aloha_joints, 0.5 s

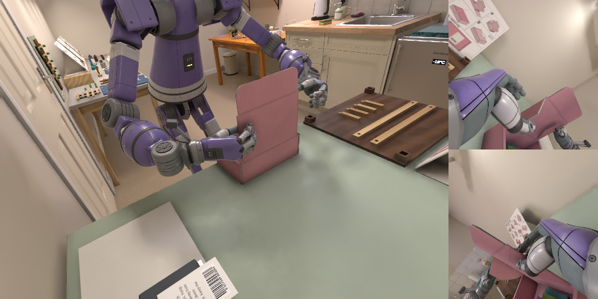R joints 38 33 -16 76 128 -56 -4, 520 -142 964, -14 99 0, 99 14 0, 3, tips 14 33 123, 23 49 124, 3 51 124, -12 50 120. L joints 41 48 -43 87 -14 31 150, 510 117 962, -1 -100 1, -100 1 0, 57, tips 15 -11 124, 21 -83 125, 4 -83 125, -13 -83 121. Torso joints 470. Base. Camera 906 -501 1261, -68 48 -56, 64 75 -14
[0.722, 0.831, -0.743, 1.519, -0.238, 0.547, 2.626, 0.59, 0.015, -0.011, 0.124, 0.021, -0.083, 0.125, 0.004, -0.083, 0.125, -0.013, -0.083, 0.121, 0.669, 0.578, -0.274, 1.318, 2.231, -0.980, -0.074, 0.03, 0.014, 0.033, 0.123, 0.023, 0.049, 0.124, 0.003, 0.051, 0.124, -0.012, 0.050, 0.120, 0.470, 0.000, 0.000, 0.000]

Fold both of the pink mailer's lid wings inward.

[0.828, 0.817, -0.826, 1.418, -0.273, 0.663, 2.684, 0.52, 0.015, -0.016, 0.124, 0.021, -0.079, 0.125, 0.004, -0.079, 0.125, -0.013, -0.079, 0.121, 0.673, 0.578, -0.275, 1.313, 2.232, -0.985, -0.074, 0.00, 0.016, 0.059, 0.112, 0.020, 0.036, 0.117, 0.005, 0.044, 0.120, -0.012, 0.050, 0.120, 0.470, 0.000, 0.000, 0.000]
